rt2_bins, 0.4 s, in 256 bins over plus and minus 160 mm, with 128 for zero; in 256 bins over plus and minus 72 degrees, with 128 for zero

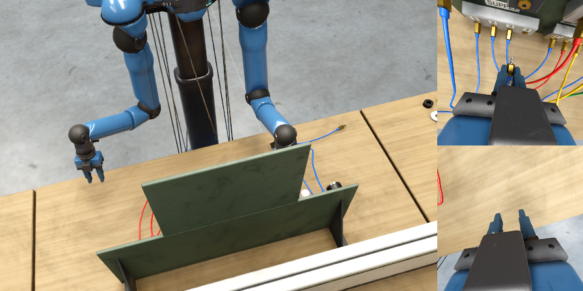R 298 -491 132, 25 -5 -97, -18 -98 0, 37. L 540 221 151, 36 0 -93, 0 -100 0, 15. Base. Camera 1206 -140 1473, -57 10 -82, 24 97 -6

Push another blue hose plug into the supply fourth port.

0 128 128 128 128 128 128 153 156 104 78 128 128 128 254 128 128 128
